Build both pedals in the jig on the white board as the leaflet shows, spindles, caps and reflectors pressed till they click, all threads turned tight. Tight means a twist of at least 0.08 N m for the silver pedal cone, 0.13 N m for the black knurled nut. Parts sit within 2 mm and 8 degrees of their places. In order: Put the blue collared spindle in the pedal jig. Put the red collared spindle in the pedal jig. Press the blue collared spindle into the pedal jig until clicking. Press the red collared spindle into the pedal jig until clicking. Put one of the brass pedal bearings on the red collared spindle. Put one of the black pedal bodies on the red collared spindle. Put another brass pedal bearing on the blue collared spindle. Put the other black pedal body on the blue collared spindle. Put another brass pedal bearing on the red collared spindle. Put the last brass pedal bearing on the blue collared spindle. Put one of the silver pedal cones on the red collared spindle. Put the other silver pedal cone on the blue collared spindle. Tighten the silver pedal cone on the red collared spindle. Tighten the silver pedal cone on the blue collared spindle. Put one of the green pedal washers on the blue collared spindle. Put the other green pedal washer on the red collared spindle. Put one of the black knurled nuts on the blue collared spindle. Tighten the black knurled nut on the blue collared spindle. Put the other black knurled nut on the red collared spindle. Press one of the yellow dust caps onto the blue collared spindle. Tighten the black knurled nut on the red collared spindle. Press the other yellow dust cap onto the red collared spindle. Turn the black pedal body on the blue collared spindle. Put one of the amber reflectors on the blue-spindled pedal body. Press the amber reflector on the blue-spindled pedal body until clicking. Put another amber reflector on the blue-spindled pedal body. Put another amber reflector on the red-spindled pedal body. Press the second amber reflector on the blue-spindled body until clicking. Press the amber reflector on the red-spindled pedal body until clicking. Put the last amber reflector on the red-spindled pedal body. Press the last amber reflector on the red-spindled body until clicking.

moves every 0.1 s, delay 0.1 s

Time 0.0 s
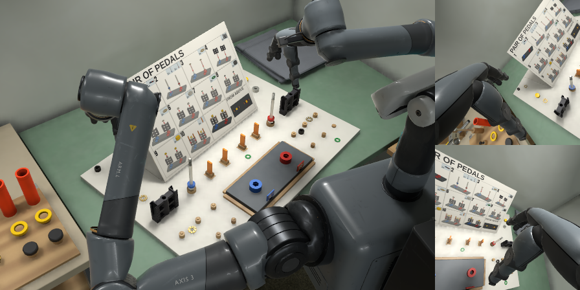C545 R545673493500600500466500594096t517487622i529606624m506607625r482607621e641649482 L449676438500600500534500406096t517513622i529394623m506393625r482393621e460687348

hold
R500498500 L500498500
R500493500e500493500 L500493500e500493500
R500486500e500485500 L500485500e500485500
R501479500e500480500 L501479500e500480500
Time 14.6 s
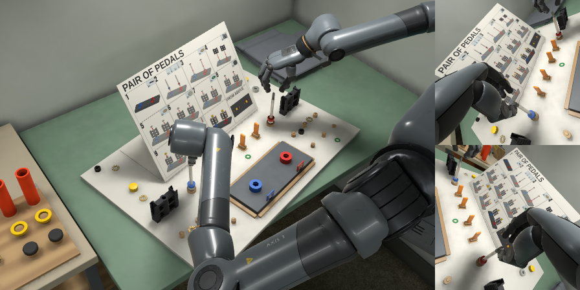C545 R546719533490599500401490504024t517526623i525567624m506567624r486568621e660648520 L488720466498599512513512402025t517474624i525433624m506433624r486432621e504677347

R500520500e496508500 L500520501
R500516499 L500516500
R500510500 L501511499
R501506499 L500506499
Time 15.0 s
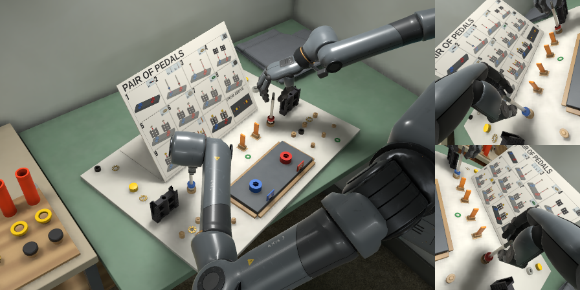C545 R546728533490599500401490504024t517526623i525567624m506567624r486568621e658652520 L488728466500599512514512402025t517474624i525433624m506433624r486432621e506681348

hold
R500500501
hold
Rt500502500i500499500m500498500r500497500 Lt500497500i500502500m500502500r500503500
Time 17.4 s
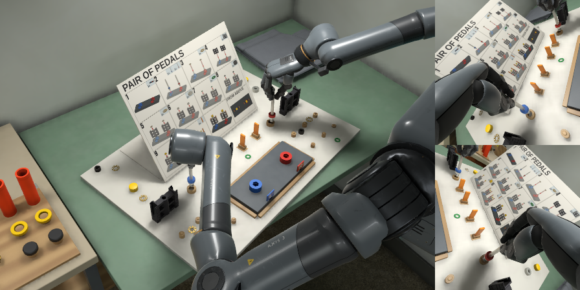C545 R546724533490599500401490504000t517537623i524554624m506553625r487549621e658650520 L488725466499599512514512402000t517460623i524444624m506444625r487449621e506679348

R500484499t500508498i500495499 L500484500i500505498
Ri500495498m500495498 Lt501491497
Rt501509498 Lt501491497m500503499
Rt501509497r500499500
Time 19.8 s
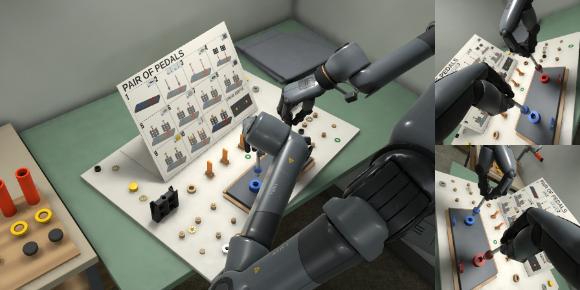C545 R553713490491599505400491497000t517538623i524554624m506553625r487548621e666652517 L531713463501599514507514401000t517460623i524444624m506444625r487449621e512687347

R501515499 L501515499
R500513500m500494497 L501513500
R500511500 L500511500
R500510500 L499510500
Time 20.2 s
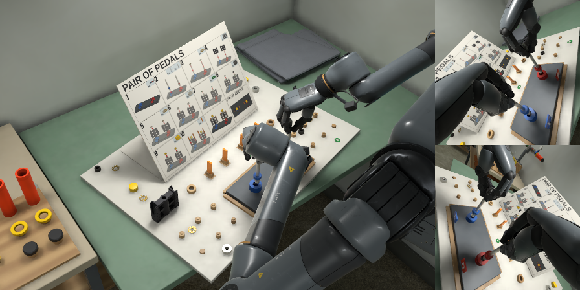C545 R553719490489599505401489497000t517538623i524554624m506553625r487548621e666656516 L532719463501599515507515401000t517460623i524444624m506444625r487449621e514689345

R500510499 L500510499
R500508499 L500508499
R500506500 L500506500
R500504500 L500504500
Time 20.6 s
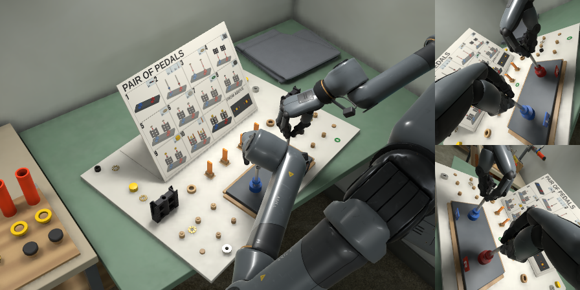C545 R553724490489599505401489497000t517538623i524554624m506553625r487548621e666659515 L531723463501599515508515401000t517460623i524444624m506444625r487449621e515691344

L500503500
R500501500
hold
Lt502491497m500504498
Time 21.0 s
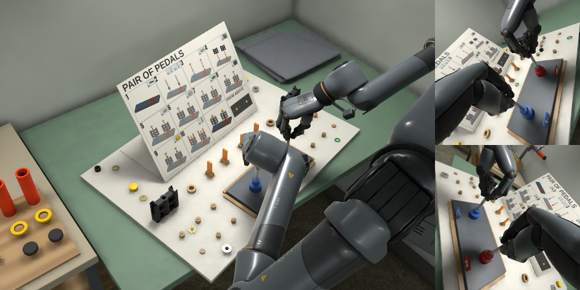C545 R553725490489599505401489497000t517538623i524554624m506553625r487548621e666660515 L531724463500599515507515401000t517459623i524445624m506444625r487449621e516691344

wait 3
R500500501
R500501501
hold
hold
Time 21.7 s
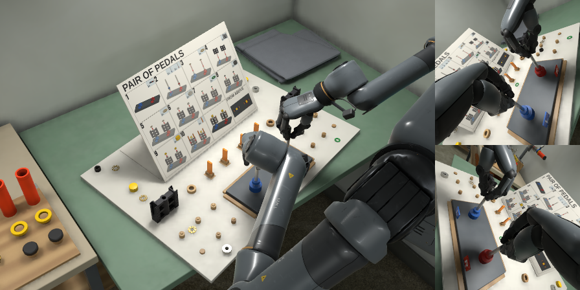C545 R553725490489599505401489497000t517538623i524554624m506552625r487548621e666660515 L531724463500599515507515401000t517459623i524445624m506444624r487449621e516691344

Rt500506498i500497499m500496498 L500502499500494500500
Rt500502500i500499500m500499500 L501502500500489500500
Rt500499500i500501500m500501500r500501500 L502500501500487500500
Rt500499500i500501500m500501500r500502500 L501500500500487501500
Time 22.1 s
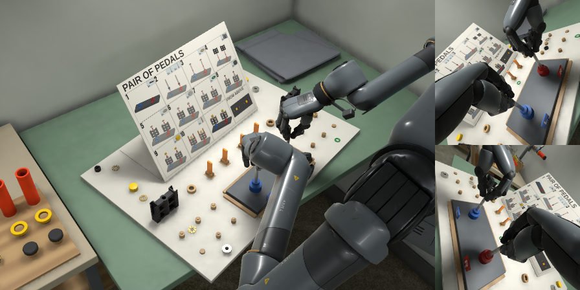C545 R553725490489599505401489497000t517537623i524554624m506553625r487548621e666660515 L532724463499599515518515403000t517459623i524444624m506444624r487449621e518694344

Rt500498500i500502500m500502500r500503500 L501500500500486501500
Rt500498500i500503500m500503500r500503500 L501500500500487500500
Rt500494500i501506500m500508500r499507500 L501500500500492500500
Rt500492500i501510500m500513499r499510499
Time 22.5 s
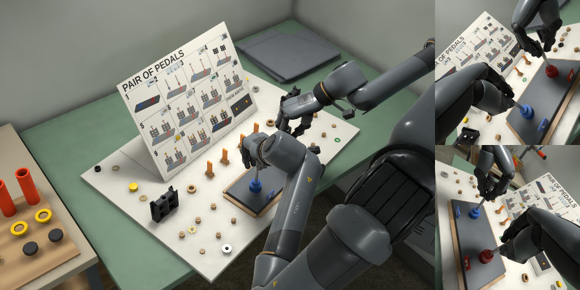C545 R553725491489599505401489497005t517535623i524557624m506556625r487551621e666660515 L532724463496599515536515408000t517459623i524445624m506444624r487449621e524699347

Rt500494500m500509499r499515500
Rm500505500r499510500
hold
Rr500502500
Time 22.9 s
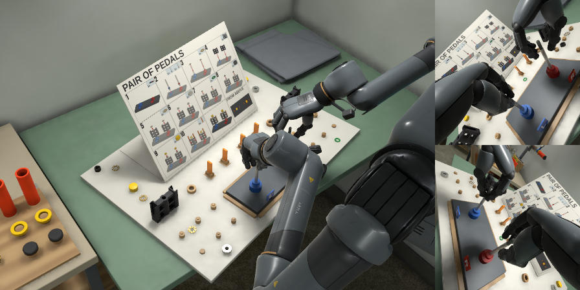C545 R553725490489599505401489497022t517528623i525566624m506566624r486565621e666660515 L532724463496599515537515408000t517459623i524445624m506444624r487449621e525700347

Rr500501500
R500499500
R500496500
R500493500
R500487500
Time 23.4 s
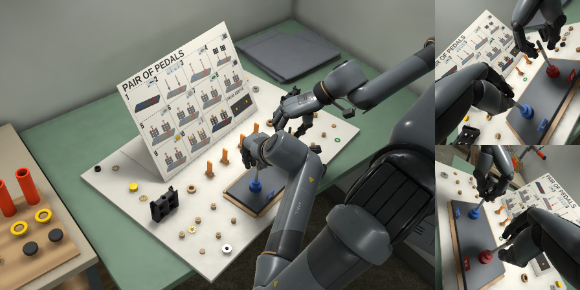C545 R553724491489599505401489497022t517528623i525566624m506567625r486566621e666660515 L532724463496599515537515408000t517459623i524445624m506444624r487449621e525700347

R500482500
R501480501
R503481502
R506488503
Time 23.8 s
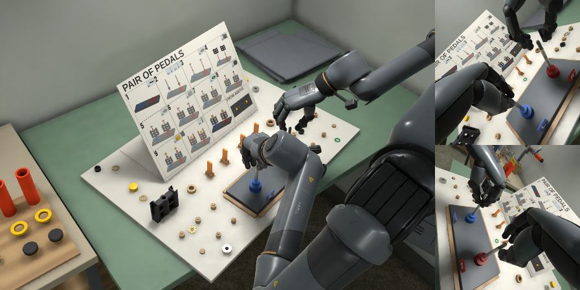C545 R553717491489599505401489497022t517528623i525566624m506567625r486566621e667655516 L532724463496599515537515408000t517459623i524445624m506444624r487449621e525700347

R508495505
R508500505
R506503504
R503503502
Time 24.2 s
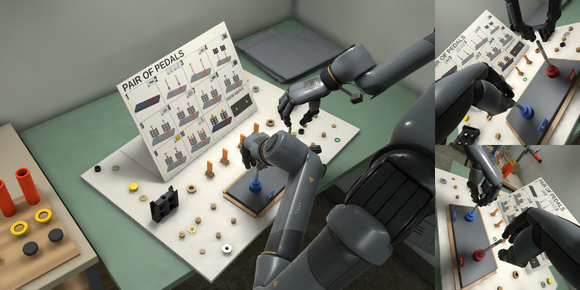C545 R556715493489599505401489497022t517528623i525566624m506567625r486566621e670650515 L532724463496599515537515408000t517459623i524445624m506444624r487449621e525700347

hold
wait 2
Lt501493498i500503499m500502499r500499500
Lt501501500i500498500m500497500r499493500
Lt500510500i501492500m500492500r499492500
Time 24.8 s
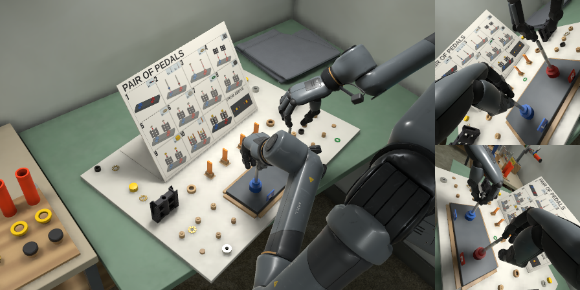C545 R557715493489599505401489497022t517528623i525566624m506567625r486566621e670649515 L532724463496599515537515408000t516459623i524444624m506443624r487448621e525700347

Lt500513500i501490500m500491500r499488500
Lr499490500
hold
hold
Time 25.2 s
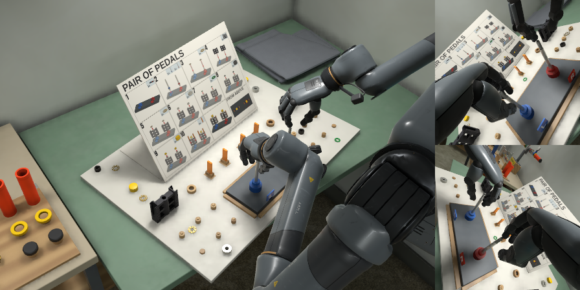C545 R557715493489599505401489497022t517528623i525566624m506567625r486566621e670649515 L532724463496599515537515408021t516471623i525434624m506434625r486435621e525700347

hold
L500498500
L500495500
L500490500
L500485500e492496505
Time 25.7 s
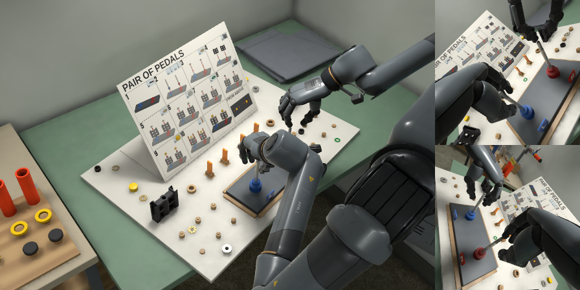C545 R557715493489599505401489497022t517528623i525566624m506567625r486566621e670649515 L532723463496599515537515408022t516472623i525434624m506434625r486433621e525700347

L500481500e491495505
L500480499
L499484496
L498491492
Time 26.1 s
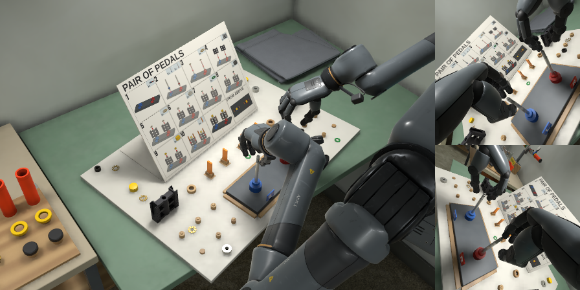C545 R557715493489599505401489497022t517528623i525566624m506567625r486566621e670649515 L532716463496599515537515408022t516472623i525434624m506433625r486433621e522698349

L498498491
L498502492
L499503495
hold
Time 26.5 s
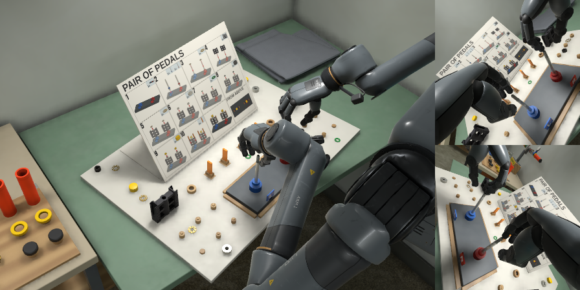C545 R557715493489599505401489497022t517528623i525566624m506567625r486566621e670649515 L531714460496599515537515408022t516472623i525434624m506433625r486433621e522697346

L500501500
hold
hold
L500501500
L500504500
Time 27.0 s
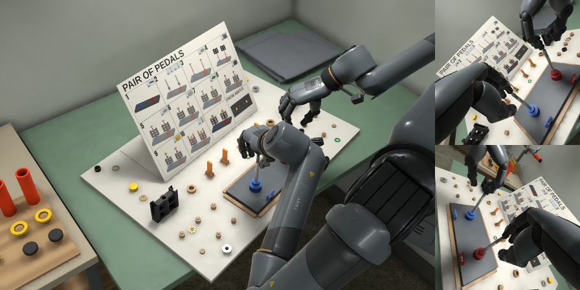C545 R557715493489599505401489497022t517528623i525566624m506567625r486566621e670649515 L531715460496599515537515408022t516472623i525434624m506433625r486433621e522697345

L500507500
L500508500
L500510499i500500501
L500513499
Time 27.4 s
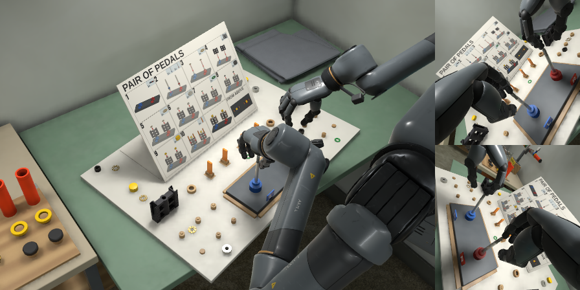C545 R557715493489599505401489497022t517528623i525566624m506567625r486566621e670649515 L531716460495599516536517408022t516472623i525434624m506433625r486433621e523697345

L499515499
L499518499
L500518499
Li500498502
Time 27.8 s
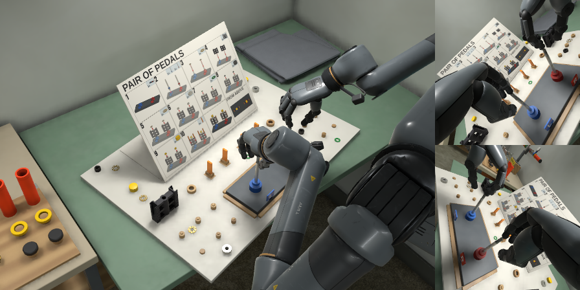C545 R557715493489599505401489497022t517528623i525566624m506567625r486566621e670649515 L531716460495598518536519409021t516473623i525435624m506433625r486433621e523698344

R499501502500500500500
hold
R498500501 Li500497502
R498500501
L500515498i500496502
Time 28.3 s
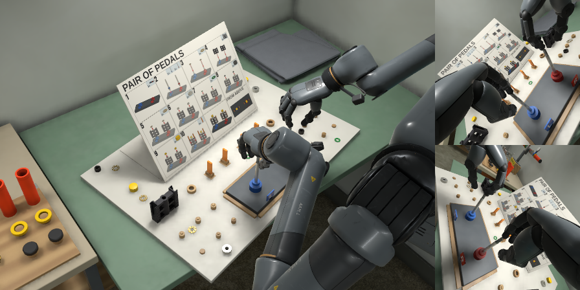C545 R557715492489599505401489496022t517528623i525566624m506567625r486566621e670649515 L531716460495598519537519409021t516473623i525436624m506433625r486433621e524698344

L500511499
L500507499
L500502500i500497501
L500499500
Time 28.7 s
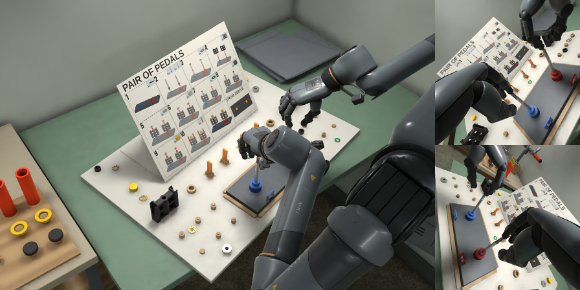C545 R557715493489599505401489497022t517528623i525566624m506567625r486566621e670649515 L531716460495599517537517409022t516473623i525434626m506433625r486433621e523698344

L500498501
L500498501i500498500
Li500500499
Li500502499
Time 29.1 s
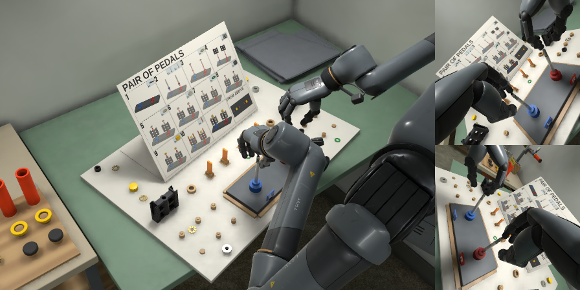C545 R557715493489599505401489497022t517528623i525566624m506567625r486566621e670649515 L531715460496599515537515408023t516473623i525432626m506433625r486433621e522698346

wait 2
Lt500501501i500499500m500501500
Lt500509502i501489502m500507496r500505497
Lt500523502i502475502m500518478r501518485
Lt500533499i503468499m500520463r502527464
